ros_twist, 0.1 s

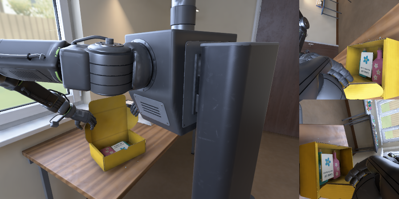R 490 -160 190, 46 23 -86, -50 87 -3, 34, tips 13 16 104, 17 62 105, 3 63 105, -10 63 102, -23 65 92. L 505 130 188, 45 -25 -86, 53 85 3, 33, tips 13 -16 104, 17 -62 105, 3 -62 105, -10 -64 102, -23 -65 92. Base. Camera -259 385 552, 73 -62 -29, -65 -76 -1

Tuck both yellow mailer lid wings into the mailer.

right_twist: {linear: {x: 0.015, y: 0.009, z: 0.000}, angular: {x: 0.00, y: 0.00, z: 0.00}}
right_gripper: {position: 0.034}
right_thumb: {thumb_x: 0.000, thumb_y: 0.000, thumb_z: 0.000}
right_index: {index_x: 0.000, index_y: 0.000, index_z: 0.000}
right_middle: {middle_x: 0.000, middle_y: 0.000, middle_z: 0.000}
right_ring: {ring_x: 0.000, ring_y: 0.000, ring_z: 0.000}
right_little: {little_x: 0.000, little_y: 0.000, little_z: 0.000}
left_twist: {linear: {x: 0.000, y: 0.000, z: 0.000}, angular: {x: 0.00, y: 0.00, z: 0.00}}
left_gripper: {position: 0.034}
left_thumb: {thumb_x: 0.000, thumb_y: 0.000, thumb_z: 0.000}
left_index: {index_x: 0.000, index_y: 0.000, index_z: 0.000}
left_middle: {middle_x: 0.000, middle_y: 0.000, middle_z: 0.000}
left_ring: {ring_x: 0.000, ring_y: 0.000, ring_z: 0.000}
left_little: {little_x: 0.000, little_y: 0.000, little_z: 0.000}
cmd_vel: {linear: {x: 0.000, y: 0.000}, angular: {z: 0.00}}
